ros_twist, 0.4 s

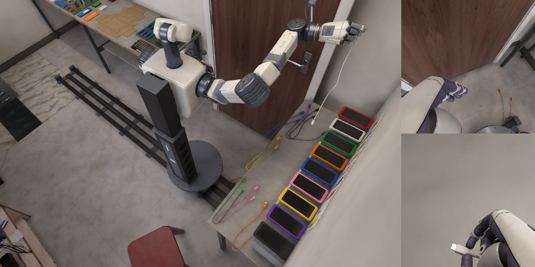R 356 -676 1482, 55 -78 -30, -48 -58 66, 2, tips 17 34 106, 18 57 108, 6 45 64, -10 42 57, -21 41 52. L 364 63 864, -50 -44 -74, -86 21 46, 96, tips 15 12 123, 21 -106 124, 4 -106 125, -13 -107 122, -28 -104 102. Base. Camera -589 -728 2104, 39 39 -84, 59 -80 -10

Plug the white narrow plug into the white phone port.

right_twist: {linear: {x: -0.003, y: 0.002, z: 0.003}, angular: {x: 0.00, y: 0.00, z: 0.00}}
right_gripper: {position: 0.000}
right_thumb: {thumb_x: 0.000, thumb_y: 0.000, thumb_z: 0.000}
right_index: {index_x: 0.000, index_y: 0.000, index_z: 0.000}
right_middle: {middle_x: 0.000, middle_y: 0.000, middle_z: 0.000}
right_ring: {ring_x: 0.000, ring_y: 0.000, ring_z: 0.000}
right_little: {little_x: 0.000, little_y: 0.000, little_z: 0.000}
left_twist: {linear: {x: 0.000, y: 0.000, z: 0.000}, angular: {x: 0.00, y: 0.00, z: 0.00}}
left_gripper: {position: 0.096}
left_thumb: {thumb_x: 0.000, thumb_y: 0.000, thumb_z: 0.000}
left_index: {index_x: 0.000, index_y: 0.000, index_z: 0.000}
left_middle: {middle_x: 0.000, middle_y: 0.000, middle_z: 0.000}
left_ring: {ring_x: 0.000, ring_y: 0.000, ring_z: 0.000}
left_little: {little_x: 0.000, little_y: 0.000, little_z: 0.000}
cmd_vel: {linear: {x: 0.000, y: 0.000}, angular: {z: 0.000}}
